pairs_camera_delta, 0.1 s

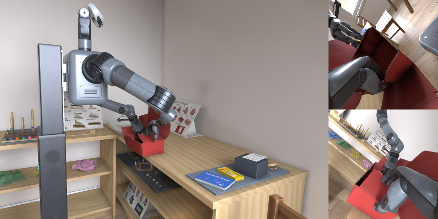R -77 166 1344, -18 92 34, -52 -38 76, 58, tips 17 9 124, 27 84 125, 6 84 124, -13 40 67. L -169 206 1539, 18 89 43, -57 -26 78, 0, tips 17 -40 123, 24 -54 125, 6 -53 123, -14 -43 57. Base. Camera 1216, 3 -99 -13

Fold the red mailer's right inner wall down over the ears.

R: position x=-6 y=+22 z=+8 rotation rx=-2.3 ry=+0.2 rz=-1.4 grip=-1 thumb thumb_x=+0 thumb_y=+1 thumb_z=+0 index index_x=+0 index_y=+0 index_z=+0 middle middle_x=+0 middle_y=-1 middle_z=+0 ring ring_x=+0 ring_y=+0 ring_z=+0 | L: position x=-1 y=+4 z=+2 rotation rx=-0.2 ry=-0.2 rz=+0.4 thumb thumb_x=+6 thumb_y=-35 thumb_z=-20 index index_x=-2 index_y=+20 index_z=-10 middle middle_x=+0 middle_y=+13 middle_z=-7 ring ring_x=+0 ring_y=+0 ring_z=+0 | base forward=+0 left=+0 turn_left=+0.0
